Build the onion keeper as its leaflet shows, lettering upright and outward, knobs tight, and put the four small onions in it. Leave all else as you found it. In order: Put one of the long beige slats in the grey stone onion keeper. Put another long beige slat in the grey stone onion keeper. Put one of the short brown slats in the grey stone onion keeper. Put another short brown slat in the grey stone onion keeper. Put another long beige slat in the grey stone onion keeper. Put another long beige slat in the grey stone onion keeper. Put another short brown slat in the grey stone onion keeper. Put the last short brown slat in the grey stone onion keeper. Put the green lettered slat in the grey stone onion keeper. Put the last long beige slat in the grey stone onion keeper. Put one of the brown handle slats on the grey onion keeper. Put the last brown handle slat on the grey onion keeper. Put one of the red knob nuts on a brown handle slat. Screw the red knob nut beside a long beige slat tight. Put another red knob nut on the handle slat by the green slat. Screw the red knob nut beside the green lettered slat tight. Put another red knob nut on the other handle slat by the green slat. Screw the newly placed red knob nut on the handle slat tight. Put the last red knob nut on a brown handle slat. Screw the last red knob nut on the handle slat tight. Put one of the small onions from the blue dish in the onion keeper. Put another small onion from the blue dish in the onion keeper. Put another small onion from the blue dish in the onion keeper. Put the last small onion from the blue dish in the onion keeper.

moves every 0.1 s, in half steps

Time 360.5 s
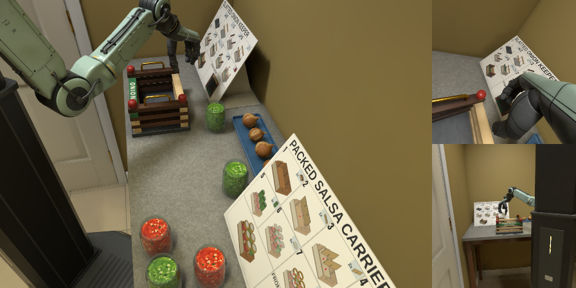C543 R476637498500600501558499581059t519518649i531595650m508595650r486548580e413606405

R570506420498490501500
R574510427498490501500
R580512433498492501500
R583516438497492499500
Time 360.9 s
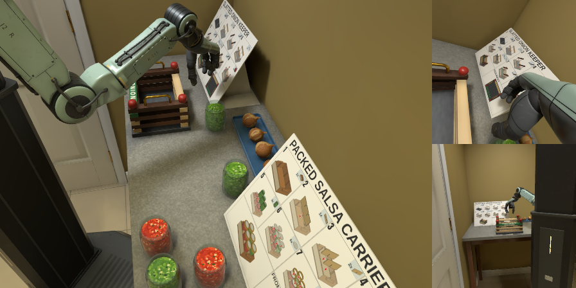C543 R493639481499600500552500585062t519516649i531596650m508596650r486548580e418606399

R587520443499490498500
R588526449500490500500
R589528453499492498500
R591530459499492498500
